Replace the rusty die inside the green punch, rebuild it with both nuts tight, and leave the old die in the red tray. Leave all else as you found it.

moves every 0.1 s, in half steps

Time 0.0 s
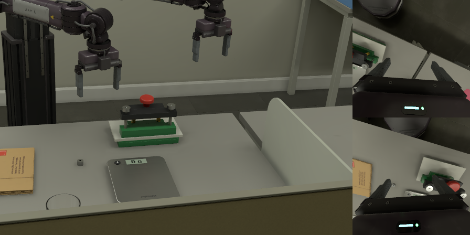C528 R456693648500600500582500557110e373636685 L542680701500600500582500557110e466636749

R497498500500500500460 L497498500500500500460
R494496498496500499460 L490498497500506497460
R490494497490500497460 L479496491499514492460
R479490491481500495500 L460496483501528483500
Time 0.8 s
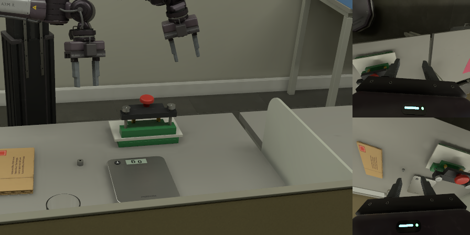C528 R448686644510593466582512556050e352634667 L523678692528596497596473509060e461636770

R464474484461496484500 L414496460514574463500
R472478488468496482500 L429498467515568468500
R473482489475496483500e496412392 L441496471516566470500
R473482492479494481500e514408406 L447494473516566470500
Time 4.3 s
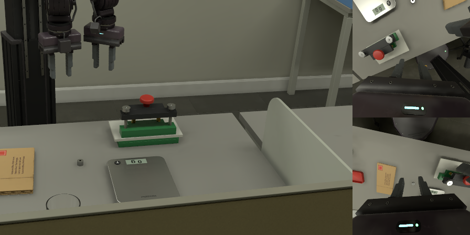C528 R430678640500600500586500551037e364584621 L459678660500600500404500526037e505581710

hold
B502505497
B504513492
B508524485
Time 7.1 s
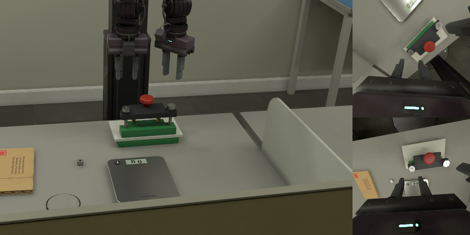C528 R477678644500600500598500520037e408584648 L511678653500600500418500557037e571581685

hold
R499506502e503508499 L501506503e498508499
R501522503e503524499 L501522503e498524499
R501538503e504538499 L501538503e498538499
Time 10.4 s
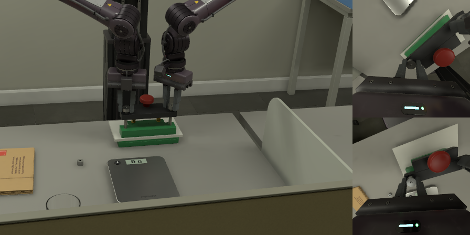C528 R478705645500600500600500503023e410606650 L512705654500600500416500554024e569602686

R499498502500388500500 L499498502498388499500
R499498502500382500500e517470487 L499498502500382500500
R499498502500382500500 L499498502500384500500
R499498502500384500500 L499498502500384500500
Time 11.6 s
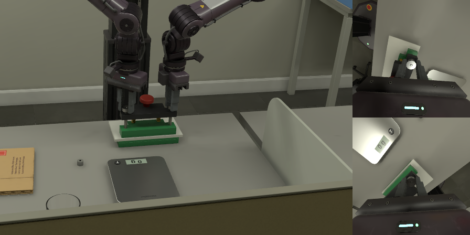C528 R478705645500600500406500533023e420589644 L512705654500600500558500418024e570612692

R499498502500384500500e503500499 L497498501500384500500e497498497
R499498502500384500500e500504500 L498498499500384500500e497498497
R499498502500384500500e502500501 L498498499500384500500e496500499
R499498502500384500500e504498499 L498498499500382500500
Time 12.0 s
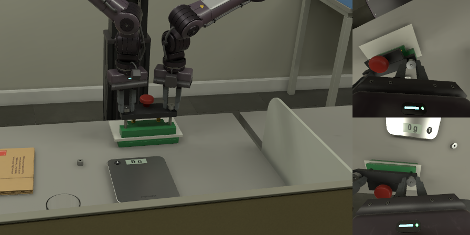C528 R478705645500600500409500458023e420589644 L512705654500600500598500482024e570613692

R499498502500384500500e500502500 L498498499500382500500
R499498502500386500500e500500500 L498498499500388500500
R499498502500424500500 L500498500500424500500
R499498502500472500500 L500498500498470499500
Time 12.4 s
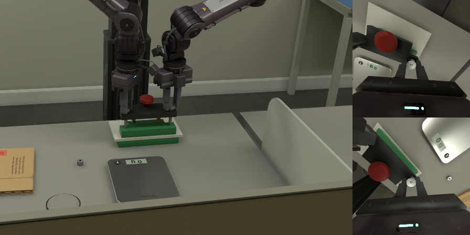C528 R478705645500600500465500406023e420588644 L512705654500600500582500557024e570617695

R499498502500494500500
hold
R499498502500500500510 L500498500500500500510
L500498500500500500509
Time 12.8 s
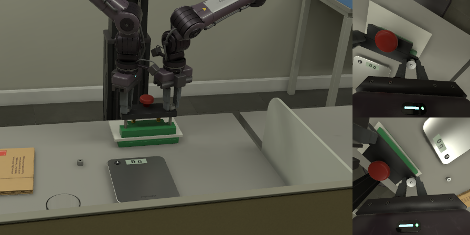C528 R478705645500600500467500406023e421588644 L512705654500600500582500558024e570617695

hold
hold
hold
hold
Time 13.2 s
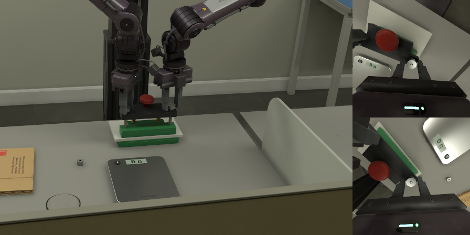C528 R478705645500600500466500406033e421588644 L512705653500600500582500558033e570617695

R499498502500504500500 L499498504500504500500
R499498504500540500500 L499498504500540500500
R499498504500586500500 L499500502500588500500
R499500502500610500500 L499500502500610500500e502470482
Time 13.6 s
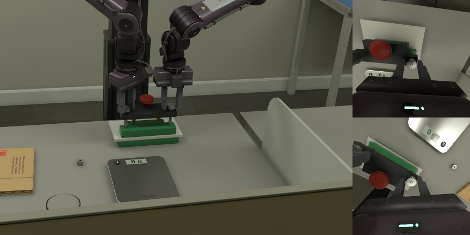C528 R478705645500600500430500429033e418591644 L511705654500600500598500518033e570616693

R500500500500616500500 L499498502500616500500
R497500501500616500500 L499498502500616500500
R499498502500616500500 L501498503500616500500
R499498502499616502500 L501498503500616500500e498468482
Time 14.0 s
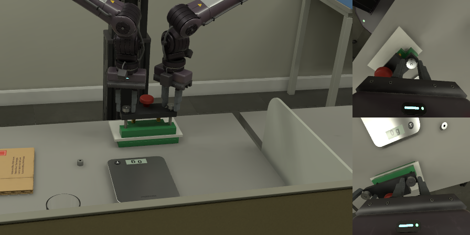C528 R478705645500600500400500510033e413598647 L511705653500600500576500435033e570609690

R501498503499616502500 L501498503499616502500
R501500503498616499500 L501498503500616500500
R499500502498616499500e492524510 L501500503500616500500e490466480
R499498502500616500500 L499498502500616500500
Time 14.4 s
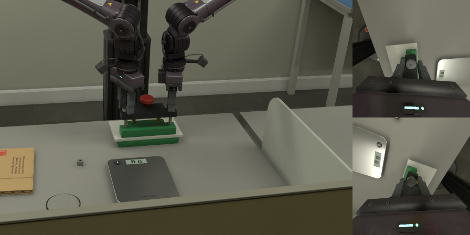C528 R478705645500600500436500577033e410605649 L512705654500600500508500400033e569602686

R499498502500616500500 L499498502500614500500
R499500502500616500500 L499498502500614500500
R499500502500616500500 L499498502500616500500e485462482
R499498502500616500500 L501498503499616502500
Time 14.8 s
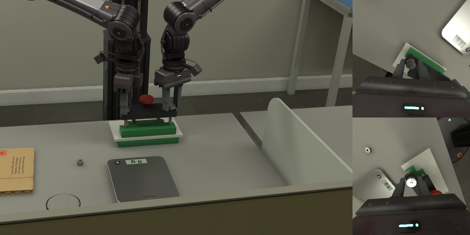C528 R478705645500600500531500595033e409611652 L511705653500600500420500440033e566594682

R501498503500616500500e499518510 L501498503499616502500
R501498503500616500500e504504501 L501498503500616500500
R501498503500614500500e504504501 L499498502500616500500e481478487
R501498503500614500500 L499500502500616500500e496500499
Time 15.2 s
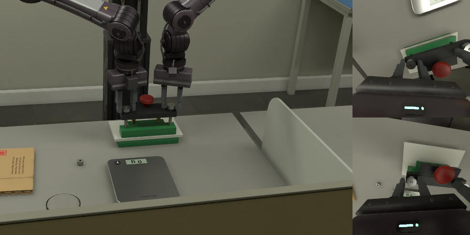C528 R478705645500600500593500536033e408614654 L511705653500600500403500524033e563587679

R501500503500614500467 L501500504500612500467e498500499
R501500503500576500500 L503500503500574500500
R499498504500528500500 L501498503500530500500
hold
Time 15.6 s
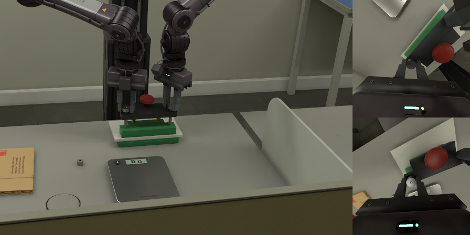C528 R478705645500600500600500492025e408617656 L512705654500600500423500564025e562587679

hold
R499498502500500500500
R499498502500498500500 L499498502500496500500
R499498502500460500500 L499498502500460500500
R499498502500412500500e505480487 L499498502500414500500
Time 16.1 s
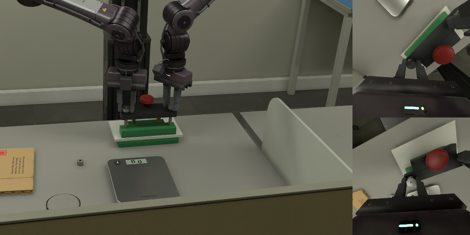C528 R478705645500600500600500504025e408616655 L512705654500600500416500554024e563588679

R499498502500390500500 L499498502498390499500
R499498502500386500500 L499498502498384499500
R499498502498384499500e508472484 L499498502500384500500
R499498502500384500500 L499498502500384500500
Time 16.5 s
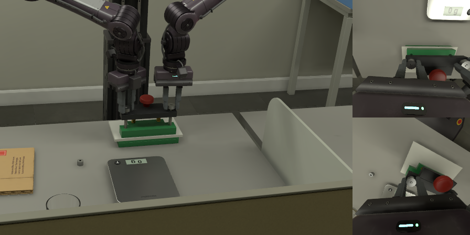C528 R478705645500600500562500579025e409611652 L512705654500600500404500471024e567596683

R499498502500384500500 L499498502500384500500
R499498502500382500500 L499498502500384500500
R499498502500384500500e513472486 L499498502500384500500
R499498502500384500500 L499498502500384500500
